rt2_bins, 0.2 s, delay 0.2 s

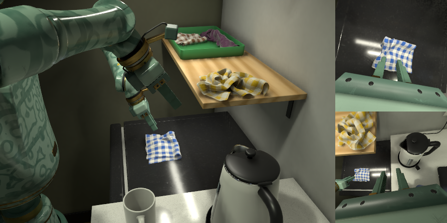R 473 -218 398, 56 8 -83, 13 -99 0, 28. L 486 168 95, 44 -12 -89, -8 -99 9, 29. Base. Camera 348 -768 679, 18 86 -48, 98 -21 -1

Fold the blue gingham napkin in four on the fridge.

0 128 128 128 128 128 128 191 131 110 125 135 124 133 176 128 128 128
